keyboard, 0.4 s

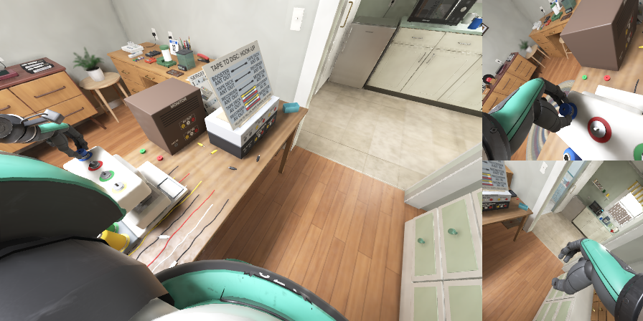R 475 99 62, 5 99 13, 33 -14 93, 44, tips 16 17 125, 24 76 125, 6 76 125, -10 40 66, -21 39 59. L -539 381 364, 0 100 0, 32 0 -95, 24, tips 14 -24 124, 24 -62 126, 6 -63 126, -10 -40 66, -21 -39 59. Base. Head 20 48. Camera 644, -1 77 64, 100 2 0

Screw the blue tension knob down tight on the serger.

L> a2 s1 e12 x20 thumb 4 -38 -17 index -3 20 -8 middle -1 18 -10 ring 0 -1 -4 little 1 0 -4
